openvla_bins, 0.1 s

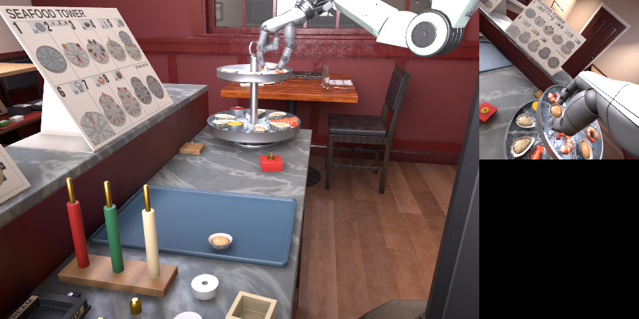R 94 -287 1127, -15 93 35, -99 -13 -9, 20, tips 20 29 149, 20 82 150, 8 54 76, -13 51 67. Base. Camera 404, 0 -93 -36

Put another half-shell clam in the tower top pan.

128 129 128 129 128 128 10 128 128 128 128 128 128 128 128 128 128 128 128 128 128 128
